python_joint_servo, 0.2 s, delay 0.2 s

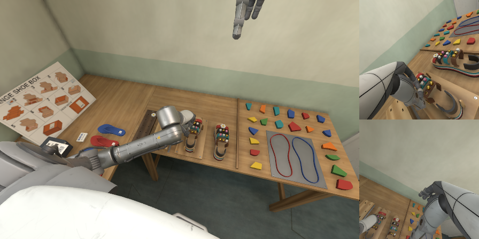R joints 111 35 -60 90 -102 102 -104, 545 70 623, 0 0 -100, 100 0 0, 104, tips 9 -10 133, 25 112 135, 7 113 135, -11 113 131. L joints 11 32 -38 118 8 -71 38, 553 177 114, 6 -2 -100, -97 24 -6, 0, tips 18 -40 122, 19 -63 123, 7 -49 67, -12 -47 60. Torso joints 883. Base. Head 24 52. Camera 125 33 763, 56 25 -79, 41 -91 0
right.servo_j([1.937, 0.604, -1.040, 1.567, -1.784, 1.773, -1.810])
right.gripper.move(0.104)
right.move_thumb(0.009, -0.010, 0.133)
right.move_index(0.025, 0.112, 0.135)
right.move_middle(0.007, 0.113, 0.135)
right.move_ring(-0.011, 0.113, 0.131)
left.servo_j([0.197, 0.550, -0.666, 2.057, 0.143, -1.234, 0.659])
left.gripper.move(0.000)
left.move_thumb(0.018, -0.040, 0.122)
left.move_index(0.019, -0.063, 0.123)
left.move_middle(0.007, -0.049, 0.067)
left.move_ring(-0.012, -0.047, 0.060)
torso.move(0.883)
base.move(0.000, 0.000, 0.000)
head.move(0.422, 0.902)

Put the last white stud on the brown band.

left.servo_j([0.188, 0.533, -0.678, 2.025, 0.119, -1.205, 0.660])
left.move_thumb(0.018, -0.046, 0.119)
left.move_index(0.020, -0.057, 0.120)
left.move_middle(0.007, -0.048, 0.068)
